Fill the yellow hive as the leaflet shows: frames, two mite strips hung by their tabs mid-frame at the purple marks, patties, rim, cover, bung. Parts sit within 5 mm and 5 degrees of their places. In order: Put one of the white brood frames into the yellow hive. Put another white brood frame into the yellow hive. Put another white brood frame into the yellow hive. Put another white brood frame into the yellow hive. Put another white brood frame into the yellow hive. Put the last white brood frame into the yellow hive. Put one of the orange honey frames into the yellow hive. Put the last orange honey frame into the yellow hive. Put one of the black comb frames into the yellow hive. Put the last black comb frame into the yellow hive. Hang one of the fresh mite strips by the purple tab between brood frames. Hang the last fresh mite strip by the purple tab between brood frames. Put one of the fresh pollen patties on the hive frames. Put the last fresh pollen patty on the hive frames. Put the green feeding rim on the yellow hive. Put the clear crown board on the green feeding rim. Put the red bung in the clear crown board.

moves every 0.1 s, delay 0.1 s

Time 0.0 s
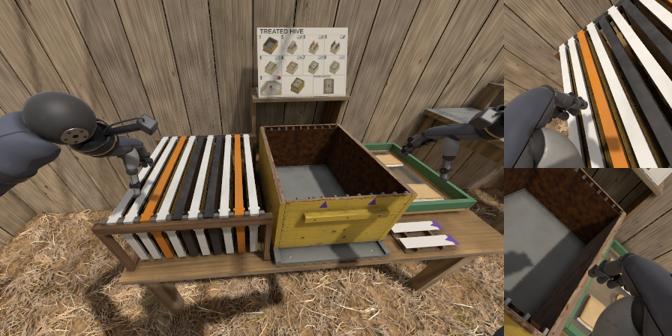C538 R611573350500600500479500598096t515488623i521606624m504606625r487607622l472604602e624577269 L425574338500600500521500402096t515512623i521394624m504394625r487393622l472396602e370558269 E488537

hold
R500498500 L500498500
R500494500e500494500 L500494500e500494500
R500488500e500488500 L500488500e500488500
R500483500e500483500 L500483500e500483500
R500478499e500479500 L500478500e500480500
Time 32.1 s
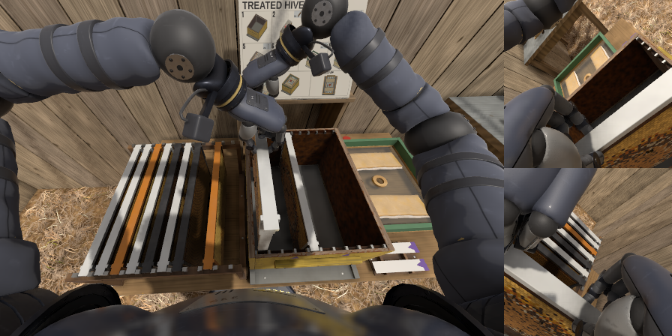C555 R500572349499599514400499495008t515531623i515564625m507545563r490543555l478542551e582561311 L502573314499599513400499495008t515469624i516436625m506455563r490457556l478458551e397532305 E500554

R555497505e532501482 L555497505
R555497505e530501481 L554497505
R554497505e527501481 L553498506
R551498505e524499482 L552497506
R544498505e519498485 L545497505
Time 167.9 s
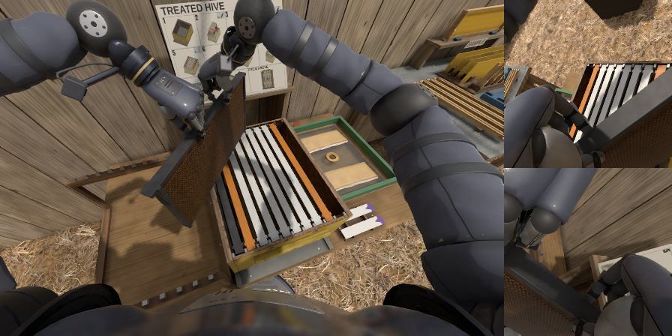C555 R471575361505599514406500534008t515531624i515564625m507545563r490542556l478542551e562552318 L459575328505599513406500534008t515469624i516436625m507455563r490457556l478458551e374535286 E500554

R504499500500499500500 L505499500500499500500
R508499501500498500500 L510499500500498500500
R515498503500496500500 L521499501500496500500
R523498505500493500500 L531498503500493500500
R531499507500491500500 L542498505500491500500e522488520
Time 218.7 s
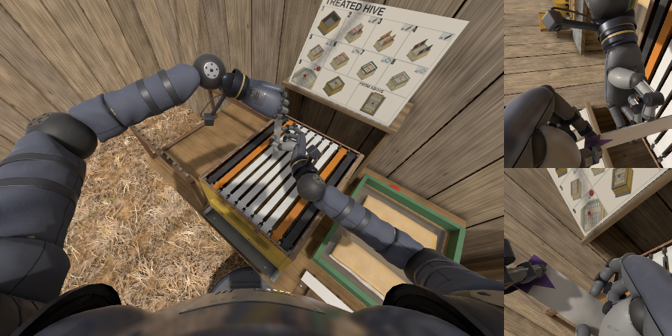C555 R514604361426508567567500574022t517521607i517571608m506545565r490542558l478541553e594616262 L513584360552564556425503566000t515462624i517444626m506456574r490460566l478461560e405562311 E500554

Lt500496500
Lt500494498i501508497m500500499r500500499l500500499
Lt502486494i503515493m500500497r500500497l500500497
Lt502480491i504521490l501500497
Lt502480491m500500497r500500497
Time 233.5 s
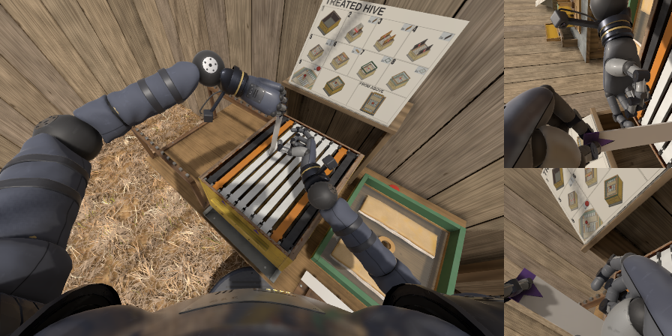C555 R520602356425500566566500575036t515511613i515582613m506543574r490540566l478539560e586625244 L514583360557563553429505571000t516458623i516448625m506455563r490457556l478458551e406563311 E500554

R495500506502497501500t500502497i500498497m500501500l501500500
R493500509503496502500t500501500i500498499m500500499
R491500511503495503500t500504500i501496499m500500497r500501498l500501498e488504505
R490501511502496502500t500500501i500499500m500499500r500500501l500501500e483506505
R490500510502498501500t500502499i500498499m500500499r500500499l500500499e485505507
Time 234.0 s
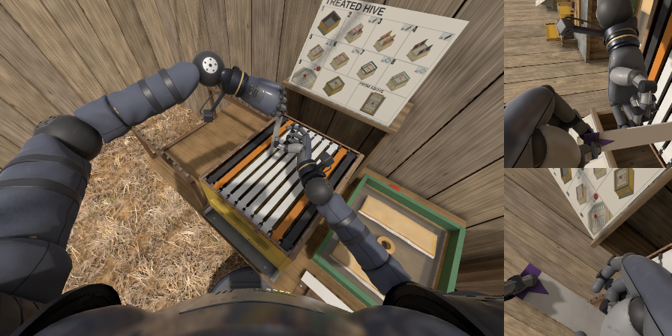C555 R516603360421495561561499579029t515516611i516577610m506544572r490541565l479539558e583626247 L514583360557563553429505571000t516458624i516447625m506455563r490457556l478458551e406564311 E500554

R491499507t500502499m500500497r500500497l500500498e491503508
R493499505m500500497r500500497e494501506
Rt500498498i500503499m500500503r500500502l500500502
Rr500500502
Rr500500502l500500502
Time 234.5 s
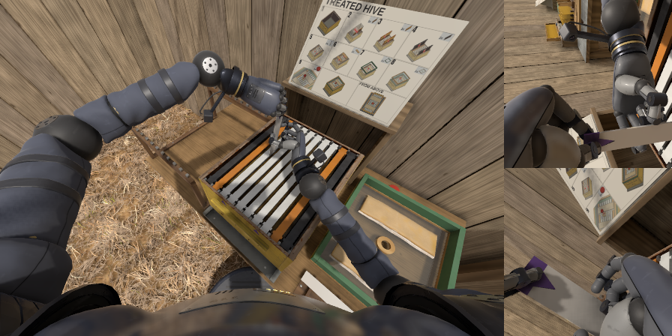C555 R513602363420493560560498580029t515516609i516578609m506543573r490540565l478539558e578627250 L514583360557563553429505571000t516458624i516447625m506455563r490457556l478458551e406563311 E500554

Rr500500501
Rt501503498i501496499
R499500500t501504498i501495499
hold
Rt500505500i500495500
Ri500495500
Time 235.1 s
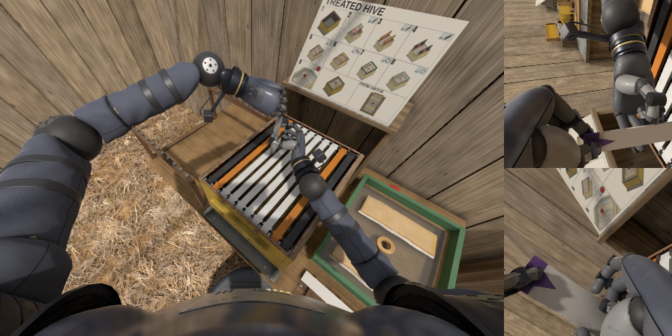C555 R513602363420493560560498580025t516518606i517574607m506543574r490540566l478539559e577627250 L514583360557563553429505571000t516458624i516447625m506455563r490457556l478458551e406564311 E500554

Ri500495500
Rt500498500i500499500
Rt500501499i500498499m500500498r500500499l501500499
Rt500502499i500497499m500500497r500500497l501500497
Rt500504499i500496499m500500497
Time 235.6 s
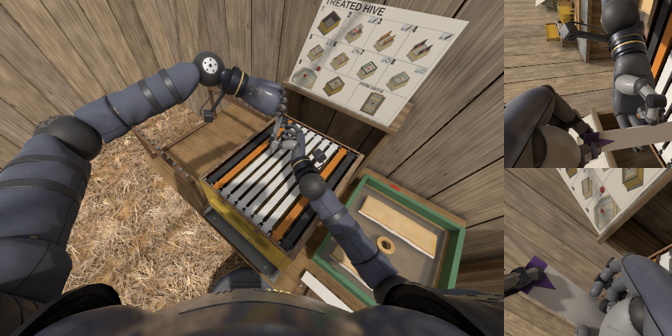C555 R513602363420493560560498580022t516520607i517570608m506544574r490540566l478539559e577627250 L514583360557563553429505571000t516458624i516447625m506455563r490457556l478458551e406564311 E500554

Ri501495499m500500497r500500497l501500497
Rm500500497r500500497
Rm500500497r500500497l500500498 Lt502481491
Rm500500497r500500497l500500498 Lt502485494i503516494
Lt501495498i501505498
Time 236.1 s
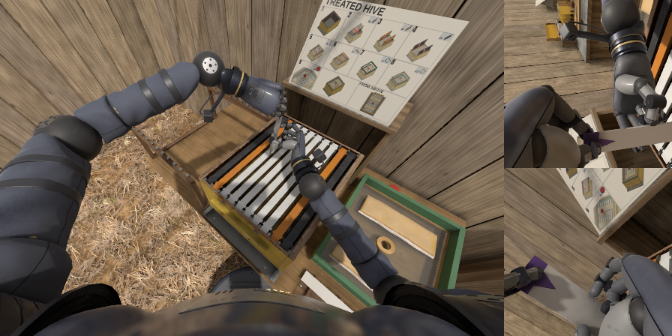C555 R513602363420493560560498580021t516521607i517571608m506544569r490540561l479539555e577627250 L514583360557563553429505571000t516458624i516447625m506455563r490457556l478458551e406564311 E500554

Rt500504498m500500497r500501498l500501498 Lt500501500i499500499
Lt500502500i499498499
Lt500503500i499497500
Rm500501499r499502499l500501500 Lt500504500i499496500
Lt500512500i499489500m500502503r500501502l501502504
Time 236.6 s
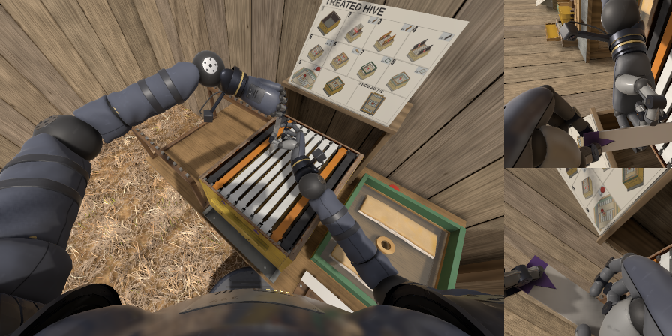C555 R513602363420493560560498580021t516521607i517571608m506544565r490541558l479540552e577627250 L514583360557563553429505571000t516461624i516444625m506455563r490457556l478458551e406564311 E500554

Lm500501504r500502506l500501503
Lt499507500m500501508r500502506l501502505
Lr500500502l500501503
Lm500500503r500500502l500500503
Lt500501500m500500502r500500502l500500502
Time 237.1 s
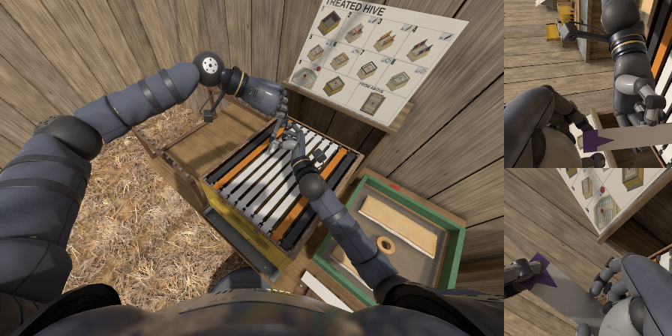C555 R513602363420493560560498580021t517522606i517571608m506545564r490542557l478541552e577627250 L514583360557563553429505571012t515472624i515433625m506457570r490459562l479461556e406564311 E500554

Lm500500502
Lm500500502r500500502l500500501
Lm500500502r500500502l500500501
L499499499
L496495496m500499501
L492491493l501500501
R500499500500499500500 L487486488501501501500
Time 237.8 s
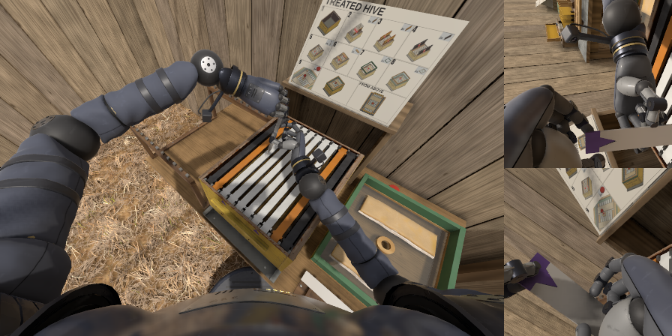C555 R513602363420493560560498580021t517522606i517571608m506545564r490542557l478541552e577627250 L513581359557563553429505571013t515473624i515433625m507457574r490459565l478460559e405563311 E500554

R500499499501497499500 L485484485502502501500
R501500499503494496500 L487488486504504502500
R501500499504491494500 L492495489505505504500
R502500500505489492500 L496499492507507505500
R502500500506488491500 L496500492508508505500
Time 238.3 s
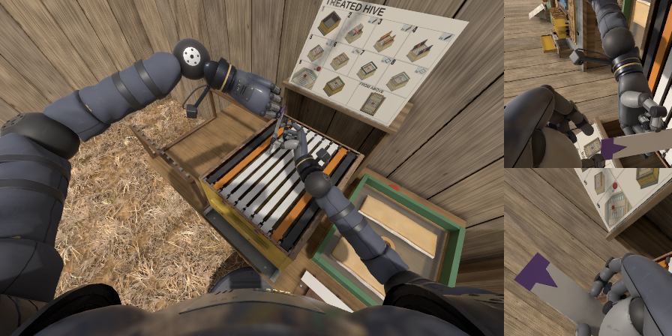C555 R513602362414496551551491585021t517522606i517571608m506545564r490542557l478541552e583625252 L507576353558561554434497575013t515473624i515433625m507456574r490459566l479460560e399560308 E500554

R502500499506487490500 L495500491509508505500e497494499
R501500498506486490500 L494500491509508505500e497493499
R501500498506487490500 L495500491509509505500e497493499
R501500499506487491500 L496500491508509505500
R501499499506487491500 L496500491508508505500
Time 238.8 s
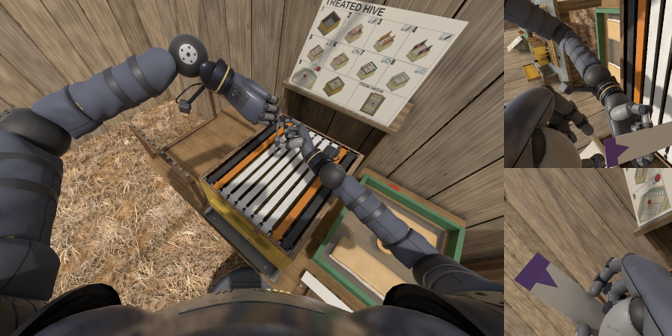C555 R513603361405508530527473593021t517522606i517571608m506545564r490542557l478541552e597615259 L504576348561558554448478582013t515473624i515433625m507456574r490459566l479460560e397557308 E500554

R501499499506487490500 L495500491509508505500
R500499499506487490500 L495500491509508505500
R500499499506487491500t500502500i501494497 L495500491508508505500
R500499499506487491500 L495501492508508506500
R499499499506487490500 L496501492509509506500
